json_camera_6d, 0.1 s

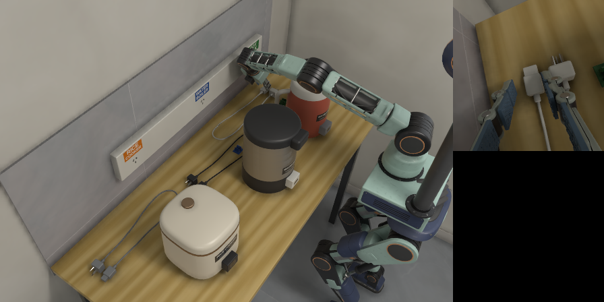R 159 -294 1957, 29 20 94, 77 53 -35, 40. Base. Camera 1273, 1 -69 -73
{"arm": {"position": [0.159, -0.294, 1.957], "rotation": [0.566, -0.825, 0.000, 0.773, 0.530, -0.349], "gripper": 0.040}, "base": [0.000, 0.000, 0.000]}

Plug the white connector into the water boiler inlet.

{"arm": {"position": [0.166, -0.287, 1.956], "rotation": [0.566, -0.824, 0.001, 0.773, 0.530, -0.347], "gripper": 0.040}, "base": [0.000, 0.000, 0.000]}
